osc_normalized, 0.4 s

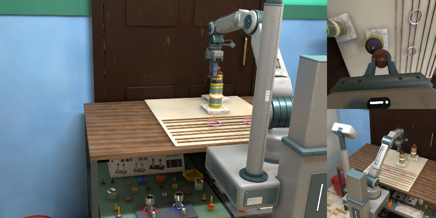R 669 13 217, 1 0 -100, -100 -1 -1, 31. Base. Camera -997 682 599, 92 -23 -31, -23 -97 3

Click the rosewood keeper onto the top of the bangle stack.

[0.008, 0.002, -0.025, 0.000, 0.000, 0.000, 0.62, 0.000, 0.000, 0.000]
